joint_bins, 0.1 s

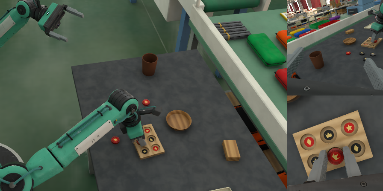R joints 53 33 -42 76 43 -86 -150, 761 -318 29, 34 -2 -94, -9 -100 -1, 29. L joints 15 17 -7 125 52 -52 140, 602 132 212, 74 -67 -7, -64 -67 -38, 110. Torso joints 607. Camera 509 -955 958, 25 65 -72, 96 -29 7

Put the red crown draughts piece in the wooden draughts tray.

128 128 128 128 128 129 128 1 128 128 128 128 128 128 128 255 128
